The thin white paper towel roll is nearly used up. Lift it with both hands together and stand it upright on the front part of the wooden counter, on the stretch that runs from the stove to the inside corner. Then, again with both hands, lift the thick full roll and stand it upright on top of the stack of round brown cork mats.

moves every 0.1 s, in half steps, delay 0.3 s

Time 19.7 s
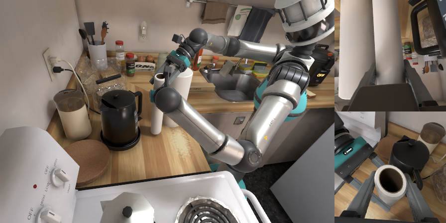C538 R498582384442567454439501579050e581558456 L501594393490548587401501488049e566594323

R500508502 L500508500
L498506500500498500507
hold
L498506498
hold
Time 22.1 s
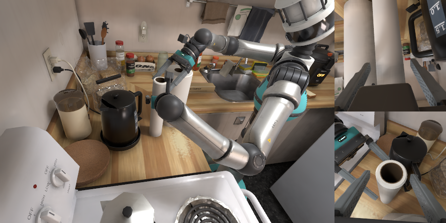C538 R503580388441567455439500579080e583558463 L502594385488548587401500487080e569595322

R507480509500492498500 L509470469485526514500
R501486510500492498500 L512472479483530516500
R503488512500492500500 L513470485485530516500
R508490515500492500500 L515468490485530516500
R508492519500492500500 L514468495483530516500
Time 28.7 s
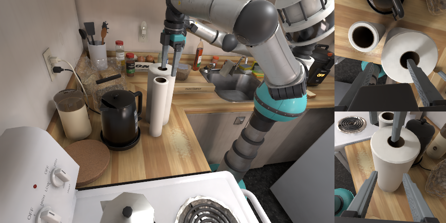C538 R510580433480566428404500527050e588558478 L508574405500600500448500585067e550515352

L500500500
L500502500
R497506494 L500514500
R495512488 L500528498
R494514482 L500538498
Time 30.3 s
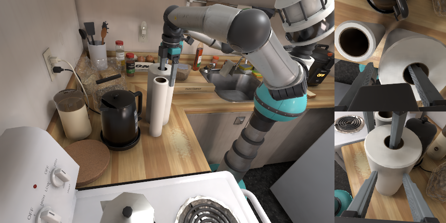C538 R508584428480566428404500527050e586559474 L507585405500600500446500584067e547519351

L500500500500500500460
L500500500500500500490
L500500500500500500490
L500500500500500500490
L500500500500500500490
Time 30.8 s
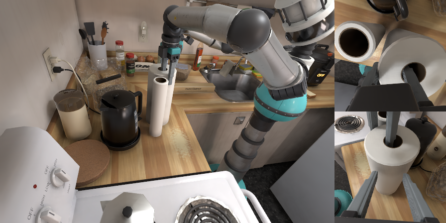C538 R508584428480566428404500527050e586559474 L507585405500600500446500584040e547519351

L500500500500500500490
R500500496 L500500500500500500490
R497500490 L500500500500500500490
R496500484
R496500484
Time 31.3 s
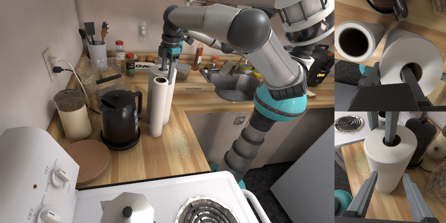C538 R508584428480566428404500527050e586559474 L507585405500600500446500584037e547519351

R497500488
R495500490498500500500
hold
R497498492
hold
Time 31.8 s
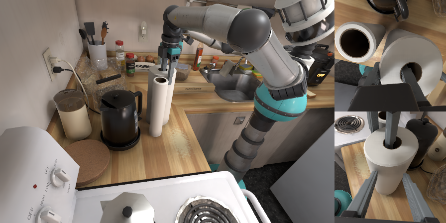C538 R507584426480567428404500527050e585559472 L507585404500600500446500584037e547519351

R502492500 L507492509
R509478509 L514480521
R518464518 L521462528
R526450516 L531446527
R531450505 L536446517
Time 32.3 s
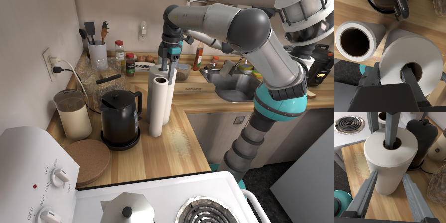C538 R508583426480567428404500526050e585558473 L507584405500600499446501584037e547519351

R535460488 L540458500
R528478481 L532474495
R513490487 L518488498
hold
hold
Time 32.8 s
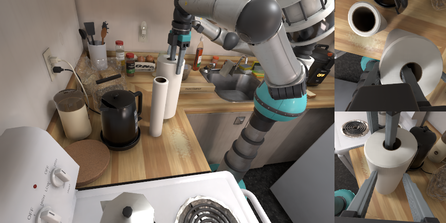C538 R516572429480567428404500526050e589557482 L515573407500600499445501584037e551514352

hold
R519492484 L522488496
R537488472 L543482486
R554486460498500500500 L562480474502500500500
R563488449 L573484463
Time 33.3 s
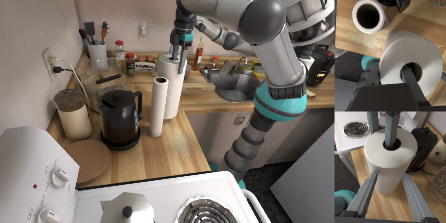C538 R517571428481567428404500526050e590557483 L517573407500600499445501584037e552514350

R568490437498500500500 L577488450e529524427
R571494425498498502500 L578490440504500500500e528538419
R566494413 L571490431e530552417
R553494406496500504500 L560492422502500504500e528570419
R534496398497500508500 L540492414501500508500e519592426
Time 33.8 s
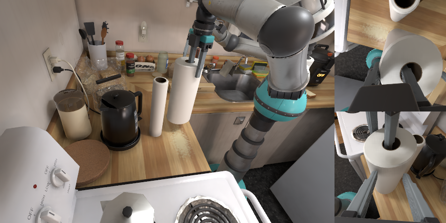C538 R532569419481567428403500526050e595561491 L532570397499600498445501583037e559515336

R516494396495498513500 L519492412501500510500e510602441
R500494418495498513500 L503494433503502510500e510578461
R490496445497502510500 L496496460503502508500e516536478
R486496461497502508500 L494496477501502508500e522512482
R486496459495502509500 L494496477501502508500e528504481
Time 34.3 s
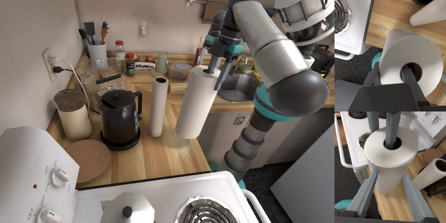C538 R545568393478565427403493522050e592561487 L544568371492600498443497582037e565536316

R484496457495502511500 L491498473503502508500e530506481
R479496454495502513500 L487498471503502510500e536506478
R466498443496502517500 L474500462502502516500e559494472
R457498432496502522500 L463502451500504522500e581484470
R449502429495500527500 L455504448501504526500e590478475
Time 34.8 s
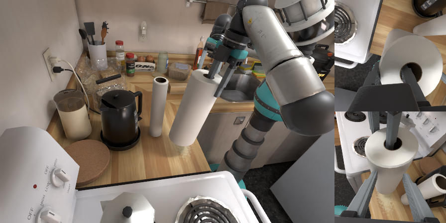C538 R541567383474562426404485522050e589560480 L541568362485599497442494581037e571542310

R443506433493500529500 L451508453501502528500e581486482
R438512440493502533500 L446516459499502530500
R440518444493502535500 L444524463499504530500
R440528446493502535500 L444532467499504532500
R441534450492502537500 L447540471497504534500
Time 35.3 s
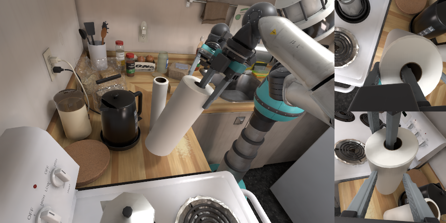C538 R529569368462554425409465521050e584561469 L529570347463593494444483581037e591538303

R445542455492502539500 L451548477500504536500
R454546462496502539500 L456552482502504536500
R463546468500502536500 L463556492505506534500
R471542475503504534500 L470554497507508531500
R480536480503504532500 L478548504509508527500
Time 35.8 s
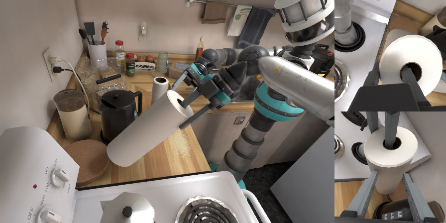C538 R515578358448538423423441523050e583571459 L515579336438578491450470581037e605543301

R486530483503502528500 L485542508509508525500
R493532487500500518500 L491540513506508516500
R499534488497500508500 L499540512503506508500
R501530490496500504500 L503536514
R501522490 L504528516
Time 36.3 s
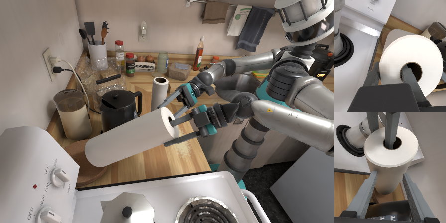C538 R507592354437524426445419521050e585582453 L506594332417555496465453581037e614553300

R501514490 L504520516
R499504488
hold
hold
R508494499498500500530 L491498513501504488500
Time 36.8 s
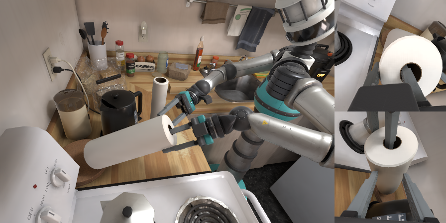C538 R507598354436522426447418521050e587588452 L506600332414551496468452581036e615560300

R517492510 L481486510502504480500
R525490526 L469476507502502476500e445456497
R528490537 L462472504501502474500e434470503
R528490539 L454470503501500474500e426474505
R528490535 L450470501501500474500e419484510
R525492532 L448472499499500474500
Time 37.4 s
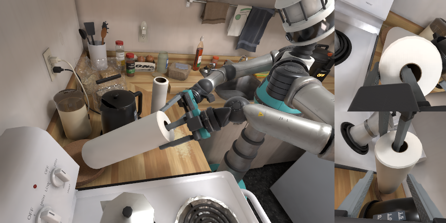C538 R511597357436521426447418522071e589591455 L503596333420560497464455582036e608553300

R521494524 L448474499499500474500
R514496519 L450476499500500476500
R507496513 L454480499500500478500
R505498508 L460486498498500482500
L468492499499500488500
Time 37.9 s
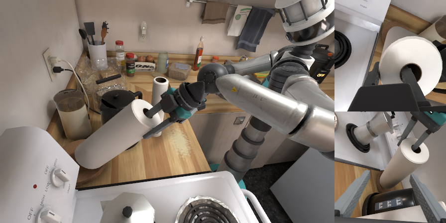C538 R518594366436521426447418522080e593594466 L490587333438578499454464581037e586550302

R500500500 L480498500499500494500
L490502499
hold
hold
hold
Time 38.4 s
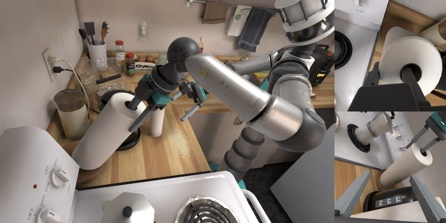C538 R520594368436521426447418522080e594594468 L481583333451587499449472581037e570553309

hold
R498502500
hold
hold
hold
L498504500500500500523
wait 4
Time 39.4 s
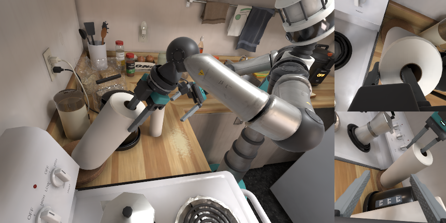C538 R520594368436521426447418522080e594594468 L481583333450587499449472581037e570553309

hold
R502498504 L496498498498500498500
R509496511 L490496499
R514496517 L480492498496500498500
R518496518 L467486495492502497500
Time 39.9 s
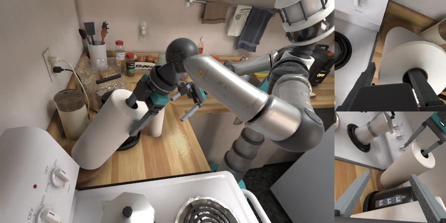C538 R519594368436521426447418522080e594594468 L481583333450587499449472581060e570553309

R518494522 L459484490486502499500
R521494526 L453482489482504502500
R525492528 L451480489480506504500
R527490531 L451480491480506506500
R528488535 L451480491483508508500
